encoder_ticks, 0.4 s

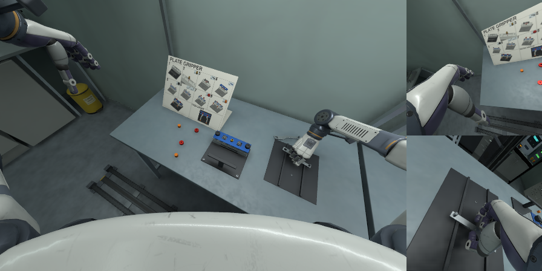R joints 63 64 -89 71 112 -90 -138, 418 -454 13, 1 -1 -100, -75 66 -2, 12, tips 17 28 106, 18 66 108, 6 43 75, -10 40 66, -22 39 59. L joints 64 59 -18 119 70 -113 37, 472 337 413, 0 0 -100, -100 0 0, 96, tips 15 12 123, 21 -106 124, 4 -106 125, -13 -107 122, -28 -104 102. Torso joints 776. Camera 123 1 627, 58 1 -82, 1 -100 0
2760,2781,1040,2851,3326,1023,478,12,17,28,106,18,66,108,6,43,75,-10,40,66,-22,39,59,2772,2723,1844,3399,2849,766,2466,96,15,12,123,21,-106,124,4,-106,125,-13,-107,122,-28,-104,102,776

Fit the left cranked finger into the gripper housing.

2749,2773,1040,2841,3324,1034,471,11,17,30,106,18,64,108,6,43,74,-9,40,66,-22,40,59,2771,2723,1844,3399,2849,766,2466,96,15,12,123,21,-106,124,4,-106,125,-13,-107,122,-28,-104,102,776
